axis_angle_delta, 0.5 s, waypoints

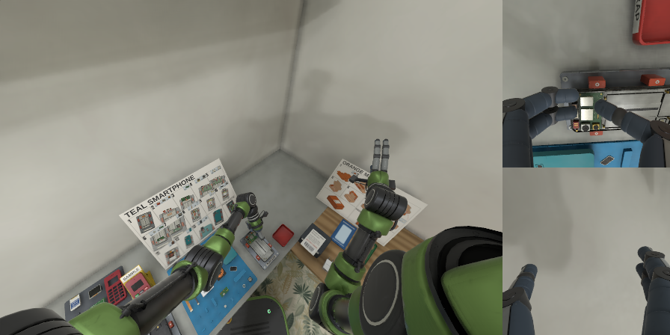R 501 -539 1274, 87 -46 19, -3 34 94, 126, tips 0 -75 146, 12 74 147, -12 74 147. L 467 -83 794, -4 -2 -100, -88 -47 4, 18, tips 0 18 129, 12 -17 131, -12 -17 130. Base. Camera 113 -13 1707, 67 -9 -73, -13 -99 0

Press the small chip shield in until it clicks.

right position: 0.0 0.0 0.0; rotation: -0.90 0.43 -0.01 0.1; thumb: 0.0 0.0 0.0; index: 0.0 0.0 0.0; middle: 0.0 0.0 0.0
left position: 1.0 1.2 -0.4; rotation: 0.47 -0.88 -0.01 11.4; gripper: 1.8; thumb: 0.0 0.0 0.0; index: 0.0 0.0 0.0; middle: 0.0 0.0 0.0
base: 0.0 0.0 0.0
